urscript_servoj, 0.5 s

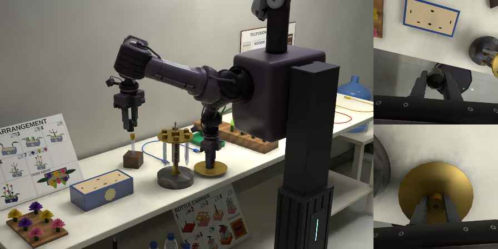R joints 85 18 -123 86 -55 -3 138, 459 -89 33, 0 0 -100, 34 -94 0, 29. L joints 145 64 -138 114 -84 21 142, 421 343 329, 0 0 -100, 19 -98 0, 31. Torso joints 759. Base. Camera -1034 1297 967, 72 -60 -35, -64 -77 0
servoj([1.4767, 0.3203, -2.1396, 1.4926, -0.9662, -0.0484, 2.4065]) # right
rq_move(187) # right
servoj([2.5255, 1.1090, -2.4119, 1.9851, -1.4687, 0.3620, 2.4862]) # left
rq_move(184) # left
set_torso([0.759])
set_base([0.000, 0.000, 0.0000])

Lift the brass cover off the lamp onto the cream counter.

servoj([1.4419, 0.3049, -2.1478, 1.4526, -0.9430, -0.0587, 2.3894]) # right
rq_move(210) # right
servoj([2.5240, 1.1077, -2.4115, 1.9847, -1.4675, 0.3623, 2.4871]) # left
rq_move(207) # left
